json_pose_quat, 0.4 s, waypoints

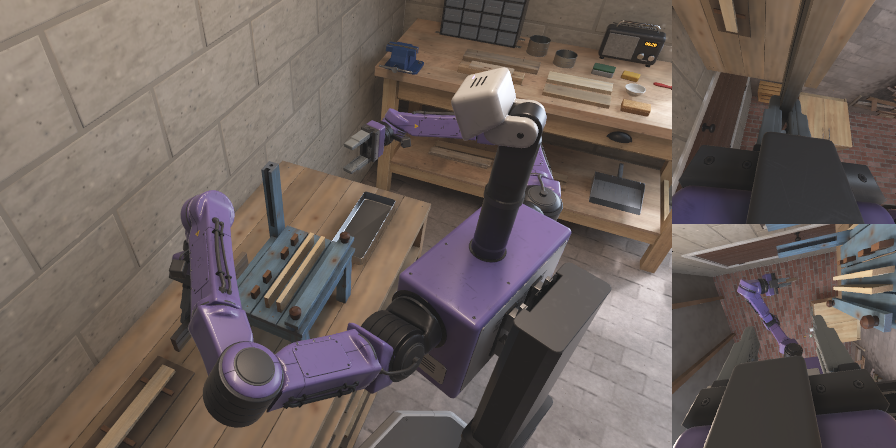R 528 -127 410, -10 100 0, 0 0 -100, 66. L 388 451 402, -18 47 -86, -94 -35 0, 11. Base. Camera -212 657 1196, 51 -51 -69, -70 -71 0
{"right": {"position": [0.528, -0.127, 0.410], "rotation": [0.707, -0.705, -0.036, 0.034], "gripper": 0.066}, "left": {"position": [0.388, 0.451, 0.402], "rotation": [0.148, -0.791, 0.553, 0.216], "gripper": 0.011}, "base": [0.000, 0.000, 0.000]}

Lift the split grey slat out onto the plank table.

{"right": {"position": [0.528, -0.126, 0.410]}, "left": {"position": [0.365, 0.478, 0.239], "rotation": [0.147, -0.792, 0.553, 0.214], "gripper": 0.000}}
